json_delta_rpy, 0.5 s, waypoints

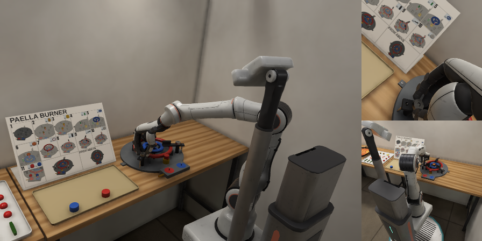R 524 201 85, 4 2 -100, 95 30 5, 14, tips 19 48 176, 34 85 178, 8 82 177, -15 61 80, -32 60 72. Base. Camera -480 796 760, 72 -57 -39, -58 -81 12

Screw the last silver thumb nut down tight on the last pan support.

{"arm": {"position": {"x": 0.7, "y": -1.2, "z": 0.6}, "rotation": {"roll": -0.3, "pitch": 0.0, "yaw": 13.8}, "grip": 0.09, "thumb": {"thumb_x": 0.0, "thumb_y": -0.7, "thumb_z": 0.1}, "index": {"index_x": -0.3, "index_y": 1.1, "index_z": 0.2}, "middle": {"middle_x": 0.2, "middle_y": 1.0, "middle_z": 0.0}, "ring": {"ring_x": -0.3, "ring_y": 0.3, "ring_z": -0.3}, "little": {"little_x": 0.5, "little_y": 0.1, "little_z": 0.1}}, "base": {"forward": -0.1, "left": -0.1, "turn_left": 0.0}}
